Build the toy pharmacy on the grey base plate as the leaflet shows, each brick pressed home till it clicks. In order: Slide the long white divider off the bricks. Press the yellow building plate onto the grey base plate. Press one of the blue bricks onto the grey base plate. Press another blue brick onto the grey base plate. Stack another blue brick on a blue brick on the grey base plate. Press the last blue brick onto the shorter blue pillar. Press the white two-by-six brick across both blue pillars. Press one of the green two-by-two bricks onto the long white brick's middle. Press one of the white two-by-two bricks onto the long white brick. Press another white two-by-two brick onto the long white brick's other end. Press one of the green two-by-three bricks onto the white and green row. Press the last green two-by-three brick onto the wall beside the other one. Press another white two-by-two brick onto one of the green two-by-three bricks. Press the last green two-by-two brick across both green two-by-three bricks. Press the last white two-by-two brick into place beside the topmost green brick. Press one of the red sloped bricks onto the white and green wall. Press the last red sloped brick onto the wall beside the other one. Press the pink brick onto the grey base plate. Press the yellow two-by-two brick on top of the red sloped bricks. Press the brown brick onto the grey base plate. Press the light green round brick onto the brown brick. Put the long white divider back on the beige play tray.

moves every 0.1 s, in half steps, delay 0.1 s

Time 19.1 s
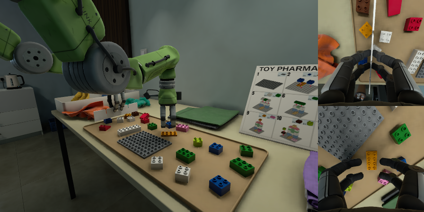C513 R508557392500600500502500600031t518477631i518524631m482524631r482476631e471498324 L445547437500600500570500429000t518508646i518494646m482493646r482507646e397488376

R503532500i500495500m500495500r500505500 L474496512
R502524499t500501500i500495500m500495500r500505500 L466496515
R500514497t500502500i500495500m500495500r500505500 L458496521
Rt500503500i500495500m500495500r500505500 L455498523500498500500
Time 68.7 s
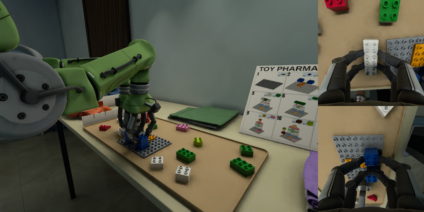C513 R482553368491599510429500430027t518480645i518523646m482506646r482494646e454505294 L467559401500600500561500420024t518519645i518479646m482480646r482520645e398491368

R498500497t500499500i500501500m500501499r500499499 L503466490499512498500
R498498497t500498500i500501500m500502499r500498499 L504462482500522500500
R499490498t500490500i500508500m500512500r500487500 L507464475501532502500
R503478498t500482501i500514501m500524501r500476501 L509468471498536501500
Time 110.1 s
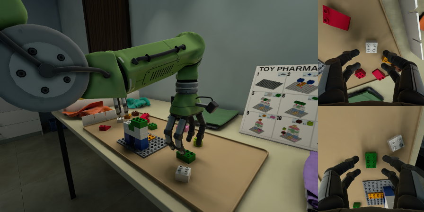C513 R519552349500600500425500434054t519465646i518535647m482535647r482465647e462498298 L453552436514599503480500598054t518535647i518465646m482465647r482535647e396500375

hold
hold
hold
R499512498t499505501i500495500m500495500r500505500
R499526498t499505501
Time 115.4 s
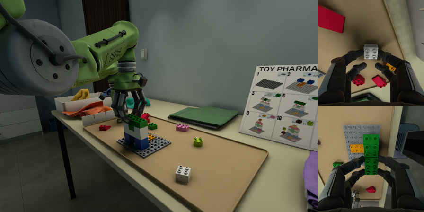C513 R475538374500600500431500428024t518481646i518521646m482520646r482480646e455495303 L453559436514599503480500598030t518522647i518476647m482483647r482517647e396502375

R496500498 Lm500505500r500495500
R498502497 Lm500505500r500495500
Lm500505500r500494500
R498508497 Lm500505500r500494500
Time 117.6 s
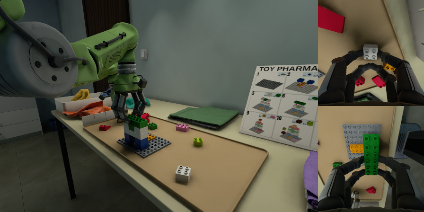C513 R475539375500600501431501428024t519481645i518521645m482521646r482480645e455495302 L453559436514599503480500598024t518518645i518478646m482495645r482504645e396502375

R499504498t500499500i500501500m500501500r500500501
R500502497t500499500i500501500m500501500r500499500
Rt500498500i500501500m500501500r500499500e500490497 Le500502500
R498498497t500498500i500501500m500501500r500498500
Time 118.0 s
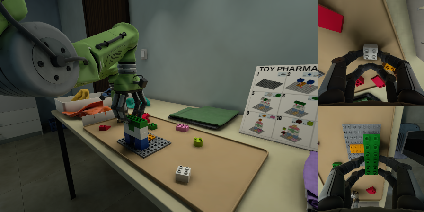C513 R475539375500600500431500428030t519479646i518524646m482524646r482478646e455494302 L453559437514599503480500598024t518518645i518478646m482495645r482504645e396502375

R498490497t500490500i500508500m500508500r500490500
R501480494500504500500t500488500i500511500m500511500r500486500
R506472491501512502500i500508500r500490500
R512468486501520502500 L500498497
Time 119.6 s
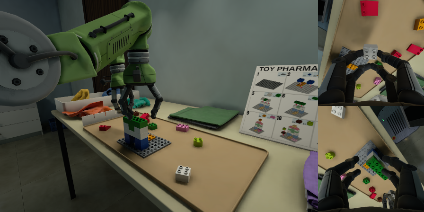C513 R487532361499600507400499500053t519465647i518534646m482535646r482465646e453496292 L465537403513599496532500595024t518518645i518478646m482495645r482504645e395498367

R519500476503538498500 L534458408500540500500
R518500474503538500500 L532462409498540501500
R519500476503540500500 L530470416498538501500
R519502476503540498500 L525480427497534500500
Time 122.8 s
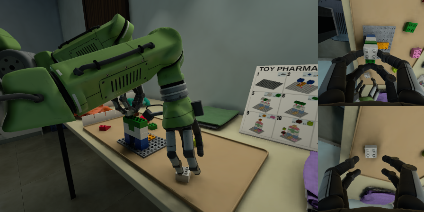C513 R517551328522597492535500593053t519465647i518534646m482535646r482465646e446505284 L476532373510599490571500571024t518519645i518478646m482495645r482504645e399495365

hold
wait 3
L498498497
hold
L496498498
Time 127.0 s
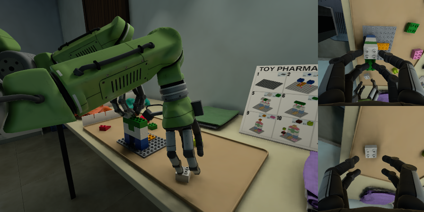C513 R517551328522597492535500594053t519465647i518534646m482535646r482465646e446505284 L476532373510599490570500571046t518530646i518469646m482481646r482518646e399495365

L512462526t500507500i500493500r500517500
L524472547500504500500t500501500i500499500m500492500r500508500
L533488565500506500500t500498500i500502500
L537508574500508500500i500503500
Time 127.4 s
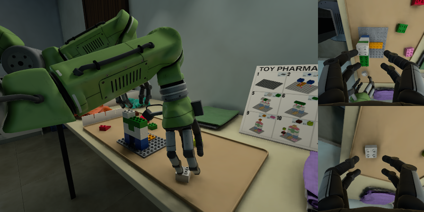C513 R517551328522597492535500594053t519465647i518534646m482535646r482465646e446505284 L481527382510599490572500569058t518536647i518462646m482466646r482534647e406492368

L536524573500508500500
L533546568502506499500
L530564565502506499500
L528572559
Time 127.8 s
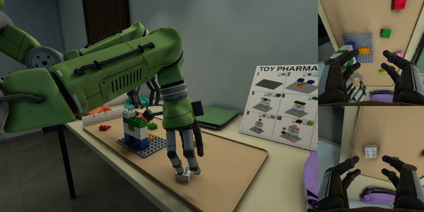C513 R517551328522597492535500594053t519465647i518534646m482535646r482465646e446505284 L489536397508599488576501565055t518535647i518464646m482465646r482534647e415493375

L526568553503504498500
L521560542503504498500
L513550531
L506536515
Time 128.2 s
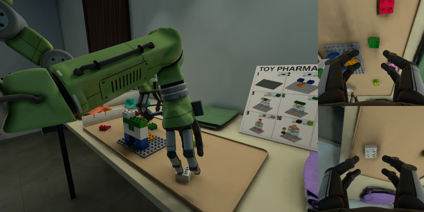C513 R517551328522597492535500594053t519465647i518534646m482535646r482465646e446505284 L493548406508599488577501563055t518535647i518464646m482465646r482534647e419494379

L502524506
hold
hold
hold
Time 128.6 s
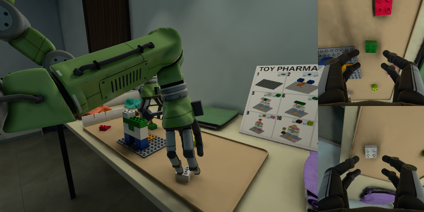C513 R517551328522597492535500594053t519465647i518534646m482535646r482465646e446505284 L494551407509599489577500564055t518535647i518464646m482465646r482534647e420495379

L499500498500502500500
hold
hold
L497512500t500497500i500502500m500503500r500497500
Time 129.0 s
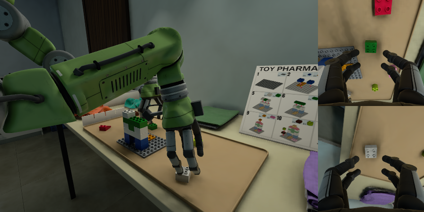C513 R517551328522597492535500594053t519465647i518534646m482535646r482465646e446505284 L494552407508599489578500563055t518535647i518464646m482465646r482534647e420495379

L496526498t500495500i500505500m500505500r500495500
L496530498500502500500t500495500r500495500
L499524498t500495500i500505500m500505500r500495500
L500518500t500495500i500505500m500505500r500495500
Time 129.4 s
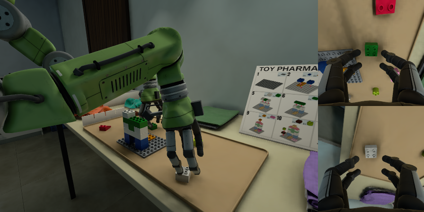C513 R517551328522597492535500594053t519465647i518534646m482535646r482465646e446505284 L494557407508599489578501562044t518530647i518469646m482470646r482529647e420495379

L499512498t500495500i500505500m500505500r500495500
Lt500495500i500505500m500505500r500495500
L497500500t500495500i500505500m500505500r500495500
Lt500495500i500504500m500505500r500495500
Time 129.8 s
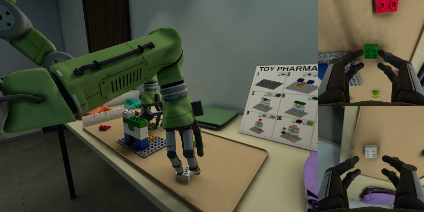C513 R517551328522597492535500594053t519465647i518534646m482535646r482465646e446505284 L494559407508599489578500562032t518523647i518475646m482476646r482523647e419496379

Lt500495500i500504500m500505500r500495500
Lt501500500i500499500m500505500r500495500
Lm500505500r500495500
Lm500505500r500495500
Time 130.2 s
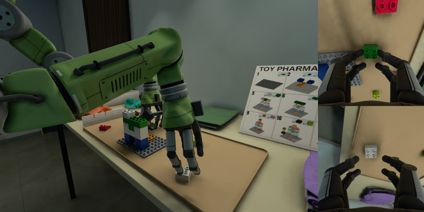C513 R517551328522597492535500594053t519465647i518534646m482535646r482465646e446505284 L494559407508599489578500562031t519522647i518475647m482482646r482517647e419496379

Lm500505500r500495500
Lm500505500r500494500
Lm500505500r500494500
Lm500505500r500494500
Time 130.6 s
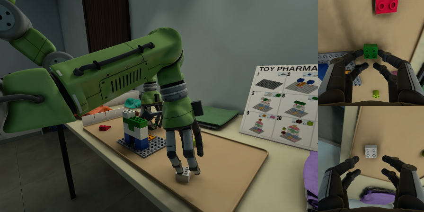C513 R517551328522597492535500594053t519465647i518534646m482535646r482465646e446505284 L494559407508599489578500562031t519522647i518475647m482488647r482511647e419496379

Lm500505500r500494500
Lm500505500r500495500
Lm500505500
Lt499486495i500519494m500517491r500482490
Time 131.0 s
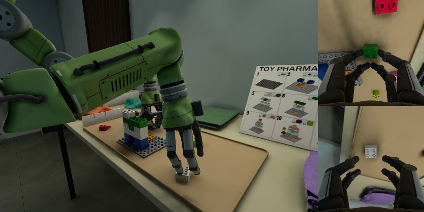C513 R517551328522597492535500594053t519465647i518534646m482535646r482465646e446505284 L494559407508599489578500562031t519522647i518475647m482492647r482506648e419496379

Lt499473488i500537483m500533477r500465476
Lt500465480i500547471m500543463r500456461
L499496498t500466481m500542465r500457463
L499490498
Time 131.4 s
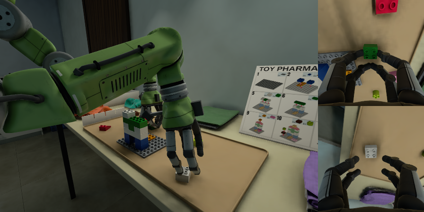C513 R517551328522597492535500594053t519465647i518534646m482535646r482465646e446505284 L494559407508599489578500562024t518518645i518478646m482495645r482504646e419496379

L498478497
L496462488i500547471
L492446476500498500500
L486432458500496500500
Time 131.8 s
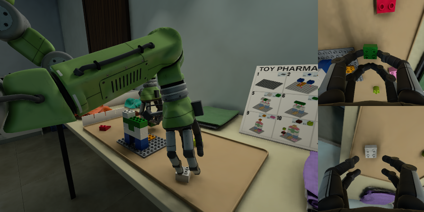C513 R517551328522597492535500594053t519465647i518534646m482535646r482465646e446505284 L493552404509599489578500563024t518518645i518478646m482495645r482504646e418495378

L483424443500494500500
L480420435500494500500
L480420433498494501500
L479422428498494501500
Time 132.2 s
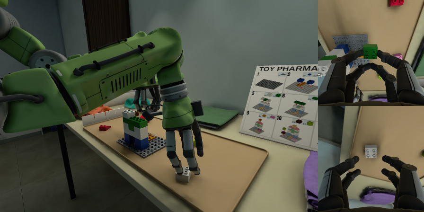C513 R517551328522597492535500594053t519465647i518534646m482535646r482465646e446505284 L490535392510599490575499566024t518518645i518478646m482495645r482504646e414494372

L479430424498494501500
L477448418498494501500
L476468413498494501500
L477488422498494501500
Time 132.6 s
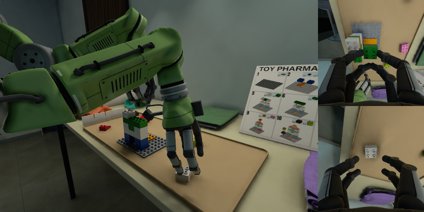C513 R517551328522597492535500594053t519465647i518534646m482535646r482465646e446505284 L485524376510599491572499569024t518518645i518478646m482495645r482504646e408491367

L481502437498494501500
L489522461
L493536480
L495532494
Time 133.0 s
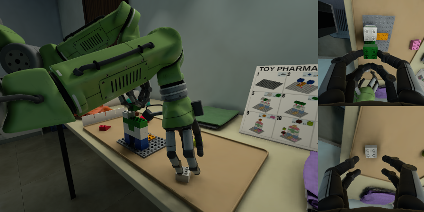C513 R517551328522597492535500594053t519465647i518534646m482535646r482465646e446505284 L483528367510599491570500571024t518518645i518478646m482495645r482504646e405492364

L498520497
L499510498t501468482i499547471
Li499547471
L497500500i499547471
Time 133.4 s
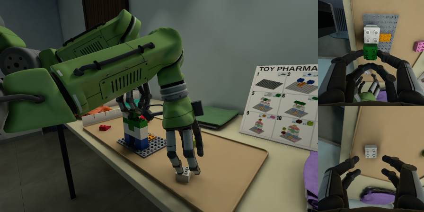C513 R517551328522597492535500594053t519465647i518534646m482535646r482465646e446505284 L483531366510599490570500571024t519518645i518478646m482495645r482504646e404494364

Li499547471
L498500501i499547471
Lt499468482i499547471
Li499547471
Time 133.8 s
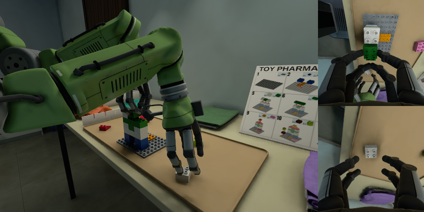C513 R517551328522597492535500594053t519465647i518534646m482535646r482465646e446505284 L483531366510599490570500571024t519518645i518478646m482495645r482504646e404494364

Li499547471
Li499547471
Li499547471
Li498547471
Li498547471
R498502501t500503500i500498501m500498501r500502501 Li498547471
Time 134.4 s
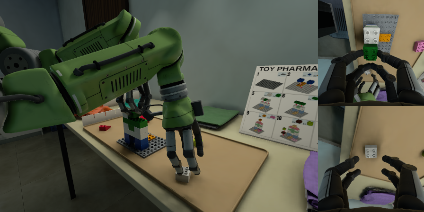C513 R517551328522597492535500594053t519465647i518534646m482535646r482465646e446505284 L483531366510599490570500571024t518518645i518478646m482495645r482504646e404494364

R497512500t500505500i500496501m500495501r500505501 L497500502i498547471
R497524500t500505500i500495500m500495500r500505500 L495502504500502500500i498547471
R497528500t500505500i500495500m500494500r500506500 L495504504i498547471
R498524501t500505500i500495500m500494500r500506500 L497504502i498547471
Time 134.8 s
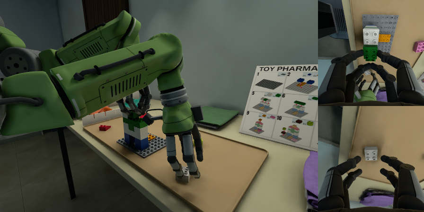C513 R517555328522597492535500594043t519471647i518530647m482530647r482470647e446506283 L482532367510599490571500571024t518518645i518478646m482495645r482504646e404494364

R497518500t500505500i500495500m500495500r500506500 L497504502i498547471
R499512498t500505500i500495500m500494500r500506500 L497504500i498547471
R499504498t500505500i500495500m500494500r500506500 L496504498i498547471
Rt500505500i500495500m500494500r500506500 Li498547471
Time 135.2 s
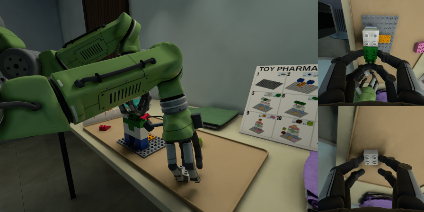C513 R518558328522597492535500594030t519477647i518524647m482523647r482477647e445506283 L482533367510599490571500571024t518518645i518478646m482495645r482504646e403494364

Rt500505500i500495500m500494500r500506500 L496500498i498547471
Rt500500499i500500499m500494500r500506500 L498500497i498547471
Rm500494500r500506500 L502500499i498547471
Rm500494500r500506500 L503500500i498547471
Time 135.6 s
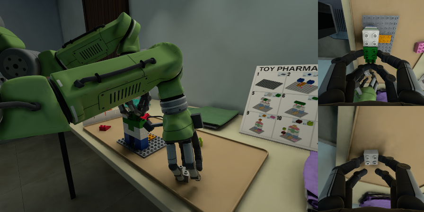C513 R517558328522597492535500594030t519478647i518524647m482516647r482484647e445506283 L482533367510599490571500571024t518518645i518478646m482495645r482504646e403494364

Rm500494500r500506500 L500500503i498547471
Rt500499500i500501500m500494499r500506499 L497500502t501468483i498547471
Rm500494499r500506499 L496500501i498547471
Rm500494500r500506500 L494502499i497547471
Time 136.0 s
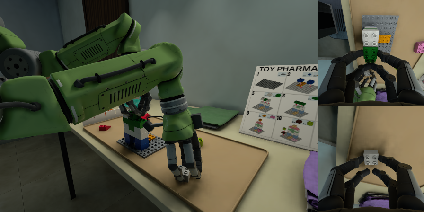C513 R517558328522597492535500594032t519477646i518524646m482509646r482491646e445506283 L482533367510599490571500571024t519518645i518478646m482495645r482504646e403494364

L496506498i497547471
Rt500513496i500482494m500484491r500517491 L497510500i497547471
Rt500501500i500499500m500497499r500503499 L497514500i497547471
Rt500503499i500494499m500491496r500509496 L497516500i498547471
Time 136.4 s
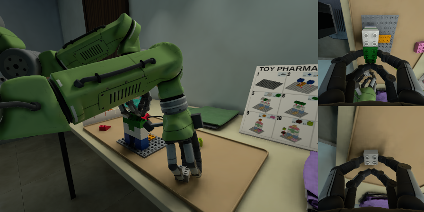C513 R517558328522597492535500594028t519479646i518522646m482506646r482494646e445506283 L482534367510599490571500570024t519518645i518478646m482495645r482504646e403495364

Rt500517493i500475490m500473484r500527484 L496514498i498547471
Rt500530485i500459477m500459468r500541468 L496516498i498546472
Rt500533482i500456472m500455462r500545462 Li498546472
Ri500456473m500456463 Li498546472
Lt499467482i500546473
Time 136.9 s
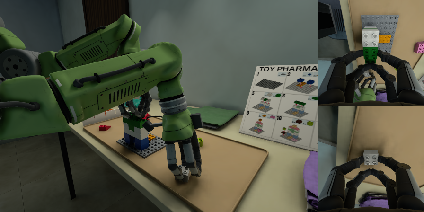C513 R517558328522597492535500594025t519480645i518521645m482504646r482496646e445506283 L482534367510599491571499570024t519518645i518478645m482495645r482504646e403495364

Rt500531483
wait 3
R501500502
hold
hold
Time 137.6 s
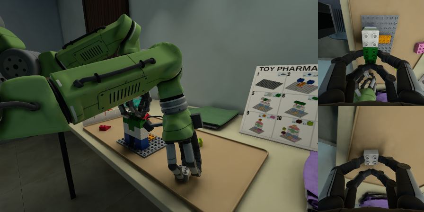C513 R517558328522597492535500594024t519481645i518521645m482504646r482496646e445506283 L482534367510599491571499571024t518518645i518478645m482495645r482504646e403495364

hold
L496508498t500482493i500526490m500524486r500475485
L497504500t500499500i500501500m500501500r500499500
L497502500t500501500i500499500m500499500r500501500
L496500498t500501500i500499500m500499500r500501500
Lt500502500m500499499r500501499
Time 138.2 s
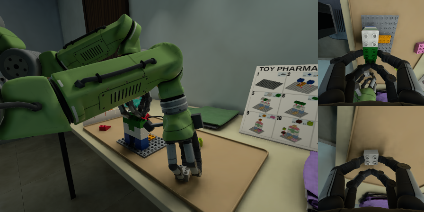C513 R518558328522597492535500594024t519481645i518521645m482504646r482496646e445506283 L482534367509599490571500571029t518520646i518476646m482493646r482507647e403495364

R497498500 L497498500i500499500m500498499r500501499
L497490500t500509500i500491501m500488500r500512500
L498478501t500517500i500486501m500477501r500523501
L498468511500492500500i500486500m500476501r500525500
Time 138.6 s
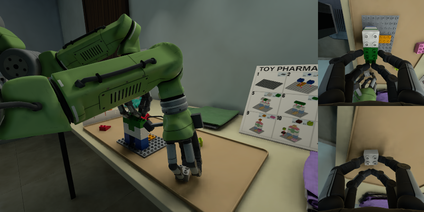C513 R517558328522597492535500594024t519481645i518521645m482504646r482496646e445506283 L482533367510599490571500571040t518527646i518471646m482486646r482513646e403494364

L499466526500484500500t500507500i500492500
R497490500 L498474541500476500500t500499501i500498500r500509500
R495478504 L496486552500470500500i500502500
R487462512499504498500 L496494558500464500500t500498500i500504500
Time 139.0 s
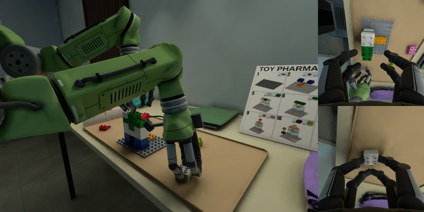C513 R517557328522597492535500593024t519480645i518521645m482504646r482496646e446506283 L482527374511599491561500579059t518537647i518461646m482466647r482534647e404491366

R476452525499508498500 L495498561500462500500
R464442542500514500500 L496500562502462499500
R452438556500520500500 L497500564502462499500
R445436563500524500500 L497504564502462499500
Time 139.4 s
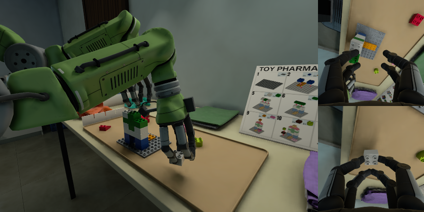C513 R512547334522597490542500591024t519481645i518521645m482504646r482496646e449505286 L482527387513599494538500593055t518535646i518464646m482465646r482535647e405491369

R441436566501524502500 L497508564500462500500
R441436566501524502500 L498516561500460500500
R441436566500522503500 L496520562502460499500
R445444563498522501500 L496522562503462500500
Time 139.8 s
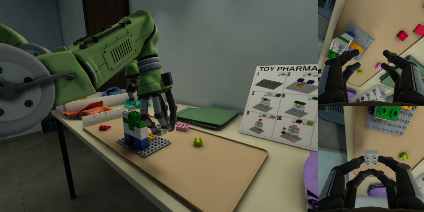C513 R500534348521597487557499582024t519481645i518521645m482504646r482496646e454498293 L482529400514599498510501599055t518535646i518464646m482465646r482535647e406491372

R447450556500520500500 L496522562503462500500
R456464545501518502500 L498522561502462499500
R466482535501514502500 L498522561502462499500
R479508523e501490514 L499520563502462499500
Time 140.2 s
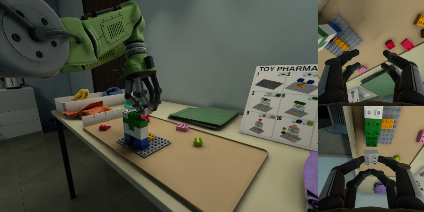C513 R490525359518597483568500574024t519481645i518521645m482504646r482496646e455485300 L481534414514599502483500598055t518535646i518464646m482465646r482535647e409492376

R489528513e499508506 L499522563500462500500
R497530502501502502500 L498522561500462500500
R499518498 L498520561502462499500
R499508498502500499500 L498520561502462499500
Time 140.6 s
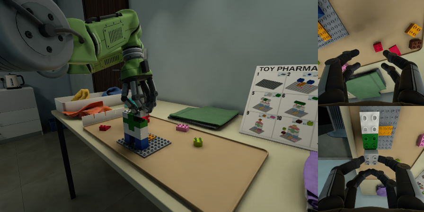C513 R488530361517597483570501572024t519481645i518521645m482504646r482496646e455487300 L481539427512599505456501590055t518535646i518464646m482465646r482535647e412492381

R499506498e499498498 L498522561503462500500
Re499492498 L498522561503462500500
L498520561502462499500
R499500498 L498520558502462499500
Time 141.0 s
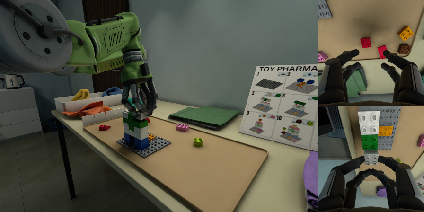C513 R488531361518597483569500572024t519481645i518521645m482504646r482496646e455486300 L481544441510599509433500575055t518535646i518464646m482465646r482535647e416490387

L499518556502464499500
L499520546500470500500
L499522536500478500500
L499520523502486499500
